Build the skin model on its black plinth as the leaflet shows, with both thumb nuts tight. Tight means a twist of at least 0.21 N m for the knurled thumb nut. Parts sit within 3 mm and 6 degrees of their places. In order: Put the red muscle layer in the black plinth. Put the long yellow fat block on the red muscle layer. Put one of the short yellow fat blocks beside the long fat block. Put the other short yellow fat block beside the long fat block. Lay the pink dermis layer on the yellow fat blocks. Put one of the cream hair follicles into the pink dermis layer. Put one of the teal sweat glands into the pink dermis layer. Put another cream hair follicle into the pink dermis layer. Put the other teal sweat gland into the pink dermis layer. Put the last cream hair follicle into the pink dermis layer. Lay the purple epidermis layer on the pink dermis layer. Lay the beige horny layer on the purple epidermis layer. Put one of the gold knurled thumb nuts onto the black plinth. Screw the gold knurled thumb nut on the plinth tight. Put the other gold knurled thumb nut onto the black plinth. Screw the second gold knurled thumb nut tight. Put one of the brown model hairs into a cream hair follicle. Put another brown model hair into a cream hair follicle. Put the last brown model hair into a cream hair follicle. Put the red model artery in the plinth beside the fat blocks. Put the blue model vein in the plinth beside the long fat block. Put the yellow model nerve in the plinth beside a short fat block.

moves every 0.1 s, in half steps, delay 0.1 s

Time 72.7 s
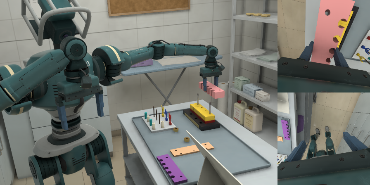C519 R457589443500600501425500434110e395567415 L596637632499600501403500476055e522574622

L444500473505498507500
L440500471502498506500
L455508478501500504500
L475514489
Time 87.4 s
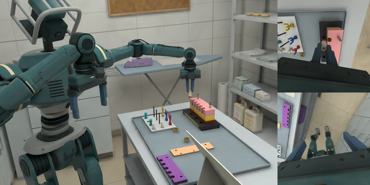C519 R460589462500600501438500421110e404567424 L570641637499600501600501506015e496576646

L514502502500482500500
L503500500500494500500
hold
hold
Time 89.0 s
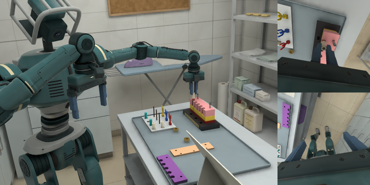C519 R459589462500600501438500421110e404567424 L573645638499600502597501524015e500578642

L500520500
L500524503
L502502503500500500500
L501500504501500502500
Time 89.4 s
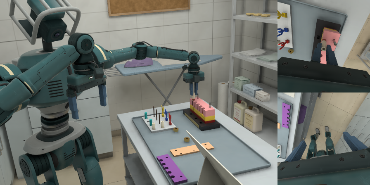C519 R459589462500600501438501422110e404567424 L573646637500600501597500524015e500578642

hold
hold
hold
hold
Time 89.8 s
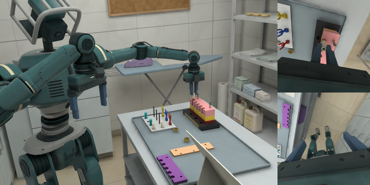C519 R459589462500600501438500421110e404567424 L574645638499600502597500524015e500578642

L498502501
L498504501
L498506501501500502500
L498508501
L498512501
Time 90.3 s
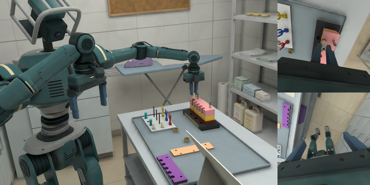C519 R459589462500600501438500421110e404567424 L574645638500600502597500524015e500578643

L498516501
L500520503
L500526503
L504504502500500500500
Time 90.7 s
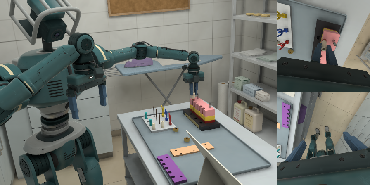C519 R459589462500600501438501421110e404567424 L573646638500600502597500524015e500578642

L501500502501500502500
L500500503
hold
hold
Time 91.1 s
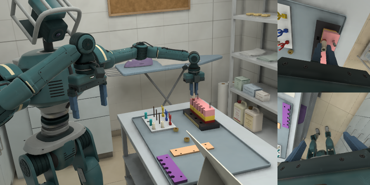C519 R459589462500600501438500421110e404567424 L573646638499600502597500524015e500578642

hold
hold
L500502500
L500504500
L500506500
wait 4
L497506500
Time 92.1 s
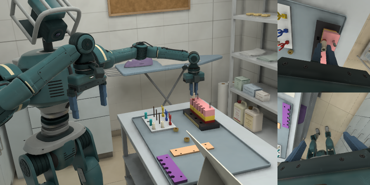C519 R459589462500600501438500421110e404567424 L573646638499600502597500524015e500578642

L498506501
L501506502
L503506500500500503500
hold
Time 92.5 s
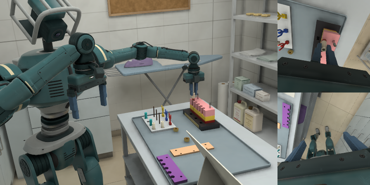C519 R459589462500600501438500421110e404567424 L573646638499600502597500524015e500578642

L500506500
L500506497
hold
L498506497
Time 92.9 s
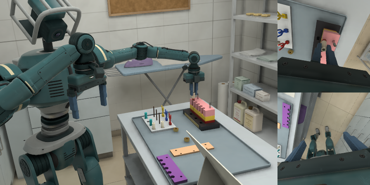C519 R459589462500600501438500421110e404567424 L574646638499600502597500524015e500578642

L496506498
hold
L496506501
L497506502
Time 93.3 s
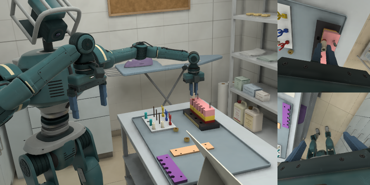C519 R459589462500600501438500421110e404567424 L573646638499600502597500524015e500578643

L496506505
L497506507
L500506507
L499506508
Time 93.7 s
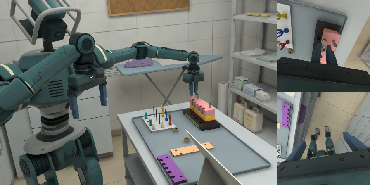C519 R459589462500600501438500422110e404567424 L573646638499600501597500524015e500578643

L501506509
L503506508
hold
L504506502
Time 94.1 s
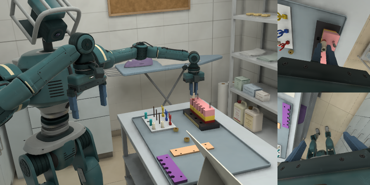C519 R459589462500600501438500421110e404567424 L573646639499600501597501524015e500578642

L506506501
L506506498
L507506495
L505506494
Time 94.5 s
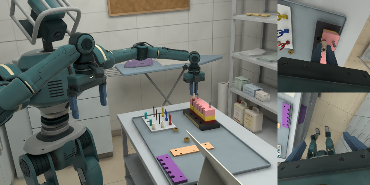C519 R459589462500600501438500421110e404567424 L574646639498600502597501524015e501579642

L504506492
L503506490
L500506493
hold
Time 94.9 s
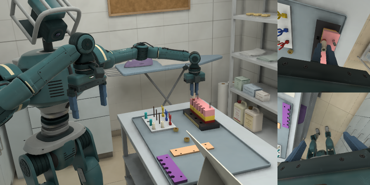C519 R459589462500600501438500421110e404567424 L574646637499600503597501524015e501579641

L500504500
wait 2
L500506500
L501508502
hold
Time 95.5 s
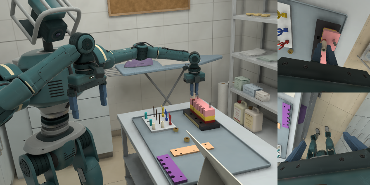C519 R459589462500600501438500421110e404567424 L574646637499600502597501524015e501578642

hold
hold
L500506500
L498506501
L495506503
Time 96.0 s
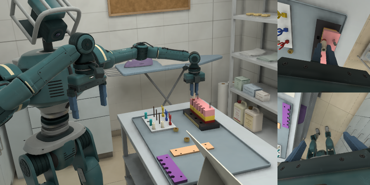C519 R459589462500600501438500421110e404567424 L574646637499600502597501524015e501578642

L493506505
L492506506
L492506506
L491506509
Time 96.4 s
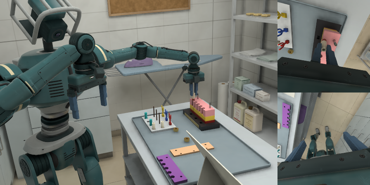C519 R459589462500600501438500422110e404567424 L573646637500600502597500524015e500578643

L493506510
L494506509
L495506511
hold
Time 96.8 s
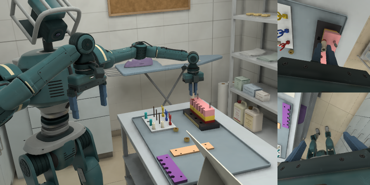C519 R459589462500600501438500421110e404567424 L573646638500600501597500524015e499578643

L500506507
hold
L502506503
L504506502
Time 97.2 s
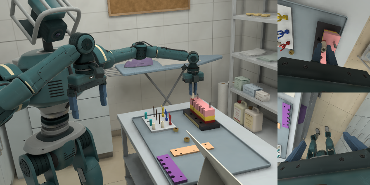C519 R459589462500600501438500421110e404567424 L573646639499600502597501524015e500578643

L507506503
L507506503
L508506501
L509506499
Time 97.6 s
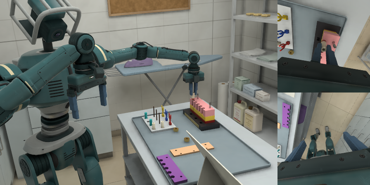C519 R459589462500600501438500421110e404567424 L573646639498600502597501524015e500578642

hold
L506506498
L505506497
L505506494
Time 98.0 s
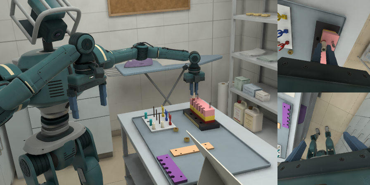C519 R459589462500600501438500421110e404567424 L574646639498600502597501524015e501579641

hold
L503506493
L501506492
hold
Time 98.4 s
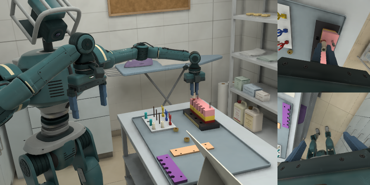C519 R459589462500600501438500421110e404567424 L574646638499600503597501524015e501579641

L499506496
L497506495
hold
hold
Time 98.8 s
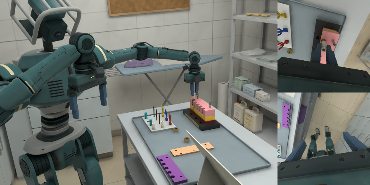C519 R459589462500600501438500421110e404567424 L574646637499600503597500524014e501578642

L496506498
L494506499
L499506498
hold
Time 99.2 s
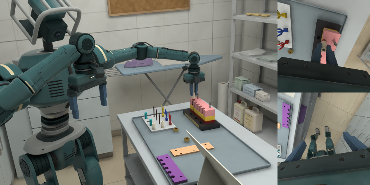C519 R459589462500600501438500421110e404567424 L573646637499600502597500524014e500578642

L502506499
hold
L502508499
hold
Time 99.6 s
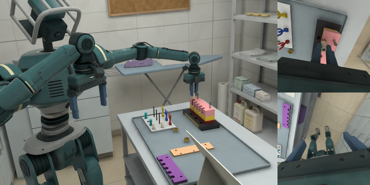C519 R459589462500600501438500421110e404567424 L574646637499600502597501524014e501578642

L501506502
hold
L500500503
L500502500
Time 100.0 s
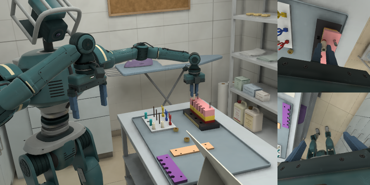C519 R459589462500600501438500421110e404567424 L574647637498600502597501524014e501579642

L500504500
L500506500
L500506500
L500506500
